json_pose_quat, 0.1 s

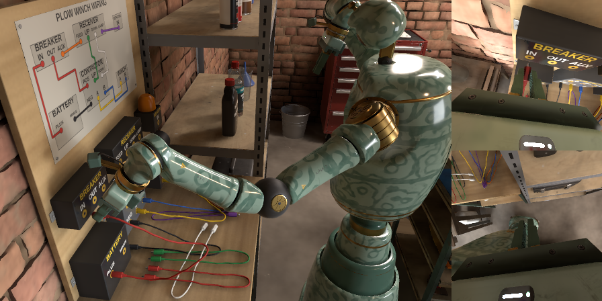R 264 -105 418, 32 12 -94, 35 -94 0, 6. L 580 652 267, 62 17 -76, 26 -97 0, 13. Base. Camera 64 1118 794, 35 -79 -50, -92 -40 0
{"right": {"position": [0.264, -0.105, 0.418], "rotation": [0.031, -0.969, -0.173, -0.172], "gripper": 0.006}, "left": {"position": [0.580, 0.652, 0.267], "rotation": [0.047, -0.931, -0.123, -0.340], "gripper": 0.013}, "base": [0.000, 0.000, 0.000]}

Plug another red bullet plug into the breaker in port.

{"right": {"gripper": 0.008}, "left": {"position": [0.580, 0.652, 0.268], "gripper": 0.000}}
